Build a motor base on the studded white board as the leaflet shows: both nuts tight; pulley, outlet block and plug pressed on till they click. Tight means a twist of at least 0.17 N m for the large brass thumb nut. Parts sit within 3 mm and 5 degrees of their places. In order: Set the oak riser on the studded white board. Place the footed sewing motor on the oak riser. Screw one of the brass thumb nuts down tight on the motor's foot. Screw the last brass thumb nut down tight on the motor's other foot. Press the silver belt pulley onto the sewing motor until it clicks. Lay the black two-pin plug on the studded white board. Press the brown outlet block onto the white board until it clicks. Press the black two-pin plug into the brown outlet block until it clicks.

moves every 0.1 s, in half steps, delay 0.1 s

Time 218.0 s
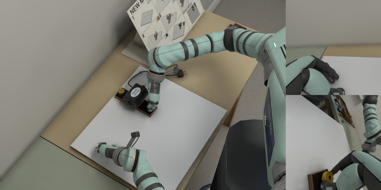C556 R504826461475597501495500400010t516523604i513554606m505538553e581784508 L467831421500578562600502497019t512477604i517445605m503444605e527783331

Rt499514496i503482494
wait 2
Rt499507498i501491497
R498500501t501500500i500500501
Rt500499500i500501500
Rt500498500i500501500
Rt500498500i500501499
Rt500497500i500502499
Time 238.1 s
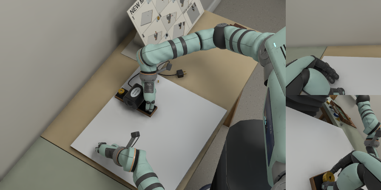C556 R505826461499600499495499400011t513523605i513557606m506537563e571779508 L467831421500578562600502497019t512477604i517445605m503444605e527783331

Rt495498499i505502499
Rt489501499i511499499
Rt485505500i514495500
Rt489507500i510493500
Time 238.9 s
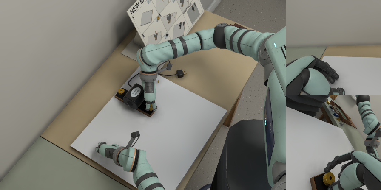C556 R505826461499600499495499400001t500530605i526550605m506537563e571779508 L467831421500578562600502497019t512477604i517445605m504444605e527783331

Rt515510498
hold
Rt513513496i494487494
Rt512514495
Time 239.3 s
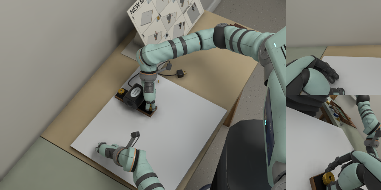C556 R505826461499600499495499400005t504527605i523552606m506537563e571779508 L467831421500578562600502497019t512477604i517445605m504444605e527783331

Rt513516494i494486493
Ri495485494 Lm495481505
Rt511518493
Ri497483494
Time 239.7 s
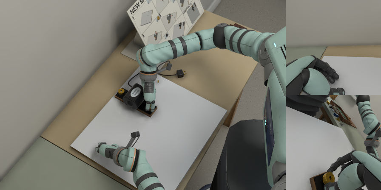C556 R505826461499600499495499400008t510525605i517555605m506537563e571779508 L467831421500578562600502497019t512477604i517445605m503444605e527783331

Rt503500499i496501500
Rt502497500i498504500
Rt500496500i499505500
Rt497497500i503503500
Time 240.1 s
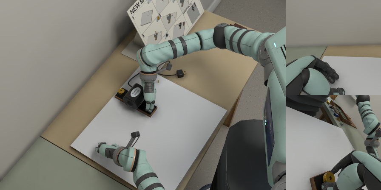C556 R505826461499600499495499400013t514522605i512558605m506537563e571779508 L467831421500578562600502497019t512477604i517445605m503444605e527783331

Rt491499500i508500500
Rt486504500i513496500
Rt487507500i513493500
Rt494509499i507492499
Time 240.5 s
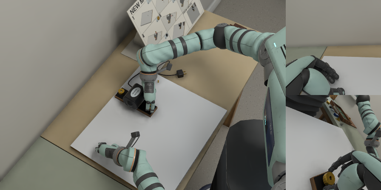C556 R505826461499600499495499400014t505521605i520559606m506537563e571779508 L467831421500578562600502497019t512477604i517445605m503444605e527783331

Rt504512499i498489498
Rt512516497i492485495
Rt513515497i492485494
Rt514510499i493488496
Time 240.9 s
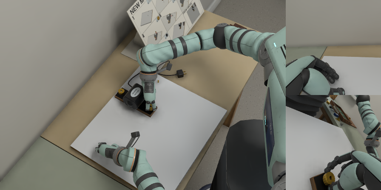C556 R505826461499600499495499400000t500531604i525550605m506537563e571779508 L467831421500578562600502497019t512477604i517445605m503444605e527783330

Rt514510498i493488495
Rt514511497
Rt514513495i494487494
Rt513515494i494486494
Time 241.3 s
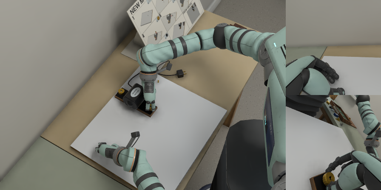C556 R505826461499600499495499400005t504527605i522552605m506537563e571779508 L467831421500578562600502497019t512477604i517445605m503444605e527783331

Rt512517494
Rt510518493
Rt509519493i499483494
Ri499483494
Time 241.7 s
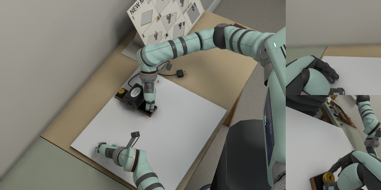C556 R505826461499600499495499400009t511525605i516555605m506537563e571779507 L467831421500578562600502497019t512477604i517445605m503444605e527783331

Rt502498500i497503500
Rt501495500i498505500
Rt498496500i500504500
Rt493498500i506502500
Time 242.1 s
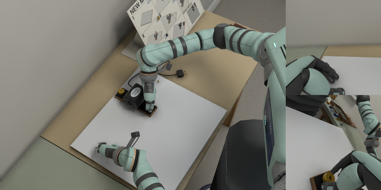C556 R505826461499600499495499400014t514522605i512559605m506537563e571779508 L467831421500578562600502497019t512477604i517445605m503444605e527783331

Rt488502500i512498500
Rt486506500i514494500
Rt490508499i509493499
Rt500511499i501490499
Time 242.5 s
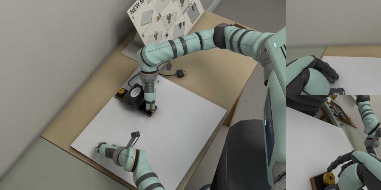C556 R505826461499600499495499400011t500523605i526556606m506537563e571779508 L467831421500578562600502497019t512477604i517445605m503444605e527783331

Rt509515498i494486496
Rt513516497i492484495
Rt514510499i493488496
Rt514510498
